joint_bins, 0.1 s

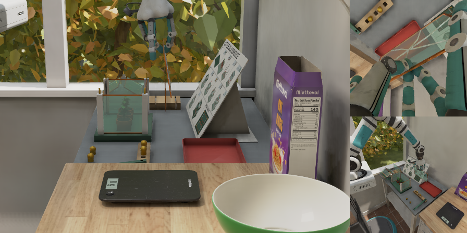R joints 7 31 103 6 34 -17, 647 -55 311, 22 3 -98, 97 10 22, 0, tips 0 -5 145, 94 -30 144, 5 7 147, -6 7 146, -91 -30 145. Torso joints 912. Base. Camera 809 -1714 594, -7 96 -28, 100 8 1

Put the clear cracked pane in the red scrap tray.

131 139 116 132 125 122 38 128 128 128 128 128 128 128 128 128 128 128 128 128 128 128 128 128 128 128
